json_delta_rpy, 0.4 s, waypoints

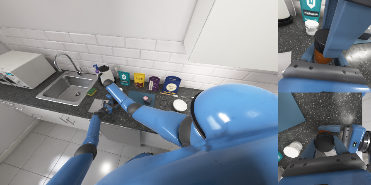R 657 -73 99, 0 1 -100, -63 78 0, 58. L 660 -78 48, 46 -82 -34, -87 -49 1, 60. Base. Head -29 50. Camera 96 -37 826, 56 -31 -77, -48 -88 0

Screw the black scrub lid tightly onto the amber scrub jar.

{"right": {"position": {"x": 1.8, "y": 0.9, "z": -2.5}, "rotation": {"roll": -0.2, "pitch": 0.1, "yaw": -48.0}, "grip": 0.51}, "left": {"position": {"x": 0.0, "y": -0.3, "z": -0.5}, "rotation": {"roll": 0.2, "pitch": -0.5, "yaw": -0.1}, "grip": 0.53}, "base": {"forward": 0.0, "left": -0.1, "turn_left": 0.0}}
